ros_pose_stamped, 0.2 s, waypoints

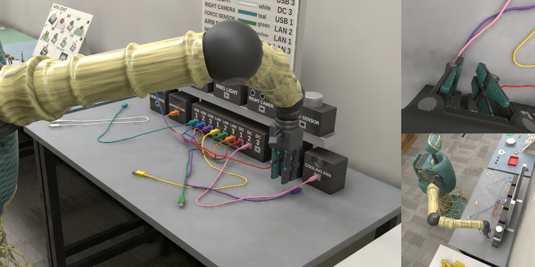R 741 -509 60, 3 0 -100, 13 99 0, 27. Camera -379 -1265 751, 66 64 -39, 70 -71 1
pose: {position: {x: 0.7415, y: -0.5092, z: 0.0598}, orientation: {x: 0.067, y: 0.998, z: 0.000, w: 0.014}}
gripper: {position: 0.0272}

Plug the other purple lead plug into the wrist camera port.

pose: {position: {x: 0.7432, y: -0.4908, z: 0.0512}, orientation: {x: 0.067, y: 0.998, z: 0.001, w: 0.012}}
